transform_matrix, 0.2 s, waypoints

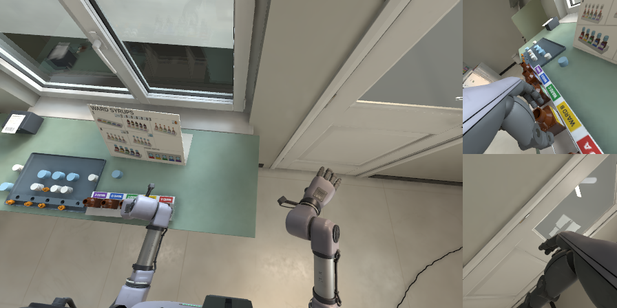R 390 -304 244, 37 -38 -85, 75 -42 52, 96, tips 15 -12 123, 26 105 124, 5 106 125, -16 106 122, -40 102 103. L 244 411 99, 1 -1 -100, 4 -100 1, 56, tips 15 -11 124, 24 -82 125, 5 -82 125, -11 -40 65, -27 -38 58. Base. Camera 216 6 916, 36 4 -93, 10 -99 0
right matrix: 0.549 0.749 0.370 0.390 0.825 -0.416 -0.383 -0.304 -0.134 0.515 -0.846 0.244; gripper: 0.096; thumb: 0.015 -0.012 0.123; index: 0.026 0.105 0.124; middle: 0.005 0.106 0.125; ring: -0.016 0.106 0.122; little: -0.040 0.102 0.103
left matrix: 0.999 0.037 0.009 0.244 0.037 -0.999 -0.008 0.411 0.009 0.009 -1.000 0.099; gripper: 0.056; thumb: 0.015 -0.011 0.124; index: 0.024 -0.082 0.125; middle: 0.005 -0.082 0.125; ring: -0.011 -0.040 0.065; little: -0.027 -0.038 0.058
base: 0.000 0.000 0.000

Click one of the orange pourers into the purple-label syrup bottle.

right matrix: 0.549 0.754 0.360 0.390 0.825 -0.420 -0.378 -0.304 -0.134 0.505 -0.853 0.244
left matrix: 0.999 0.038 0.001 0.246 0.038 -0.999 0.000 0.417 0.001 0.000 -1.000 0.136; index: 0.024 -0.081 0.125; ring: -0.011 -0.040 0.066; little: -0.027 -0.038 0.059
base: 0.000 -0.001 0.000
